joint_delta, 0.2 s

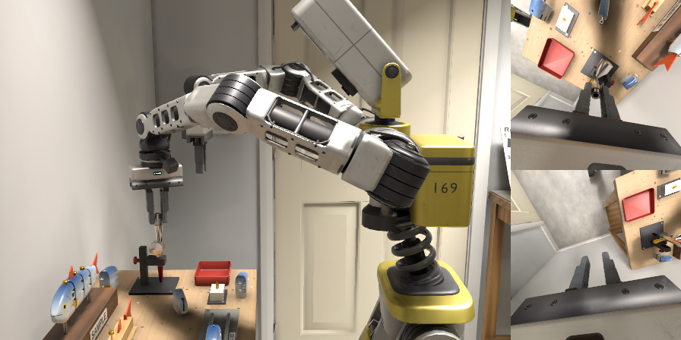R joints 130 39 -124 89 -60 85 -141, 477 -231 1098, 0 0 -100, 0 100 0, 24. L joints 116 -4 -129 56 -44 75 161, 531 -7 1026, 0 0 -100, 90 44 0, 18. Torso joints 424. Base. Camera 189 1106 1360, 11 -98 -19, -99 -11 -1

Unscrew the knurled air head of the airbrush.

L502499496500504499527483
